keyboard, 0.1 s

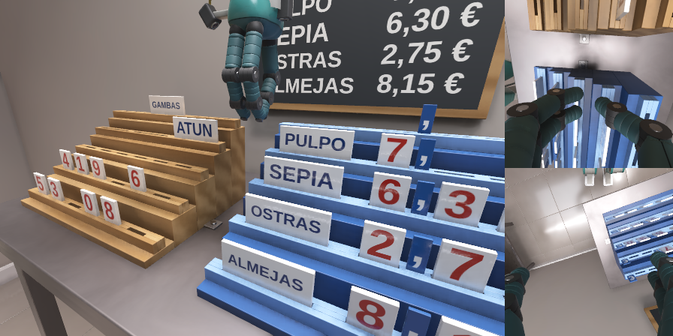R 308 -195 43, 0 100 0, -71 0 71, 126, tips 0 -75 146, 12 74 147, -12 74 147. L 7 28 338, -1 100 -2, 48 2 88, 12, tips 0 15 146, 12 -14 146, -12 -14 147. Base. Head 45 19. Camera 222, 0 32 95, 100 0 0

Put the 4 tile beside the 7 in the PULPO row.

L> a22 f3 w7
